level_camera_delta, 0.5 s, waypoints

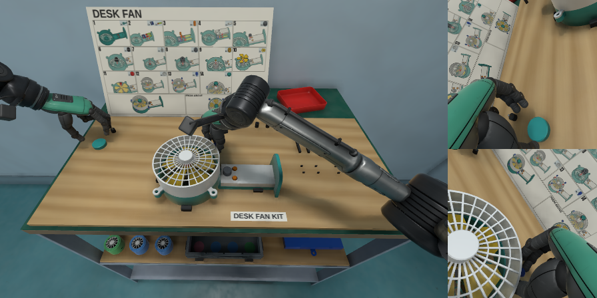R -23 391 358, 1 100 -1, -48 2 88, 15, tips 15 31 124, 24 61 126, 6 61 125, -10 42 59, -22 41 54. L -380 409 419, 0 100 0, -87 0 -49, 51, tips 14 -14 125, 23 -80 126, 6 -80 126, -10 -40 66, -22 -39 59. Base. Head 0 40. Camera 469, 0 75 66, 100 0 0

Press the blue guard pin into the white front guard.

R500483500500500500501t500500500i500502500m500501500r500498506l501498505 L500500500500500500501t500500500i500500500m500500500r500500500l500500499 B500500500
